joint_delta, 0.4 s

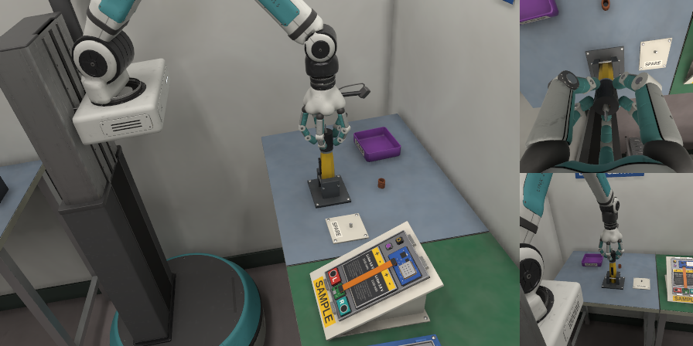R joints 14 35 105 0 40 138, 572 -125 186, 0 0 -100, -88 -47 0, 43, tips 0 -29 146, 28 -9 146, 17 24 146, -17 24 146, -28 -9 146. Torso joints 791. Camera 382 -1022 776, 1 80 -60, 98 -11 -14

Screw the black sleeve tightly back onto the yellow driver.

R501501500500500018501t500499500i500500500m501501500r500499500l500500500
